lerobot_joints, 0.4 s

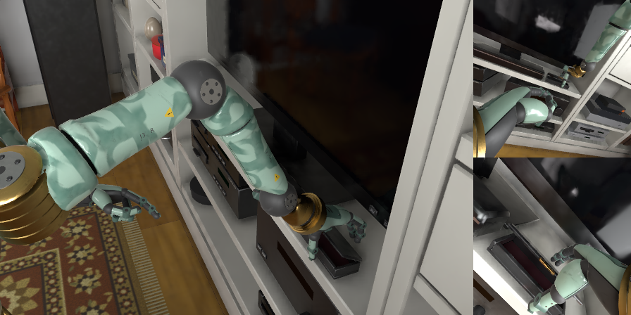R joints 109 23 -26 87 -3 25 25, 435 -463 27, 13 -13 -98, 71 -68 18, 74, tips 13 -4 105, 18 82 106, 4 83 105. L joints 85 11 49 106 122 -25 -140, 278 -142 84, -50 -78 -37, -86 50 9, 0, tips 28 -65 80, 24 -92 102, 4 -34 54. Torso joints 484. Camera -179 -530 603, 77 32 -55, 39 -92 0
{"right_j1.pos": 109.0, "right_j2.pos": 23.0, "right_j3.pos": -25.7, "right_j4.pos": 87.0, "right_j5.pos": -3.3, "right_j6.pos": 24.7, "right_j7.pos": 25.3, "right_grip.pos": 92, "right_thumb_x.pos": 12.8, "right_thumb_y.pos": -3.9, "right_thumb_z.pos": 104.7, "right_index_x.pos": 17.7, "right_index_y.pos": 82.5, "right_index_z.pos": 105.6, "right_middle_x.pos": 3.5, "right_middle_y.pos": 82.5, "right_middle_z.pos": 105.3, "left_j1.pos": 85.2, "left_j2.pos": 11.2, "left_j3.pos": 49.3, "left_j4.pos": 106.0, "left_j5.pos": 122.0, "left_j6.pos": -25.0, "left_j7.pos": -140.5, "left_grip.pos": 0, "left_thumb_x.pos": 27.7, "left_thumb_y.pos": -65.3, "left_thumb_z.pos": 79.8, "left_index_x.pos": 24.0, "left_index_y.pos": -92.1, "left_index_z.pos": 102.0, "left_middle_x.pos": 4.3, "left_middle_y.pos": -33.8, "left_middle_z.pos": 53.9, "t1.pos": 484.4}

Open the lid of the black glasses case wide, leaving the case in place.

{"right_j1.pos": 108.3, "right_j2.pos": 18.3, "right_j3.pos": -28.0, "right_j4.pos": 95.2, "right_j5.pos": 3.1, "right_j6.pos": 38.6, "right_j7.pos": 25.1, "right_grip.pos": 92, "right_thumb_x.pos": 12.7, "right_thumb_y.pos": -4.1, "right_thumb_z.pos": 104.7, "right_index_x.pos": 17.7, "right_index_y.pos": 82.5, "right_index_z.pos": 105.6, "right_middle_x.pos": 3.8, "right_middle_y.pos": 82.9, "right_middle_z.pos": 105.3, "left_j1.pos": 85.2, "left_j2.pos": 11.1, "left_j3.pos": 49.3, "left_j4.pos": 105.9, "left_j5.pos": 122.2, "left_j6.pos": -25.0, "left_j7.pos": -140.5, "left_grip.pos": 0, "left_thumb_x.pos": 27.6, "left_thumb_y.pos": -65.2, "left_thumb_z.pos": 79.7, "left_index_x.pos": 24.1, "left_index_y.pos": -92.2, "left_index_z.pos": 101.9, "left_middle_x.pos": 4.5, "left_middle_y.pos": -33.9, "left_middle_z.pos": 54.4, "t1.pos": 484.4}
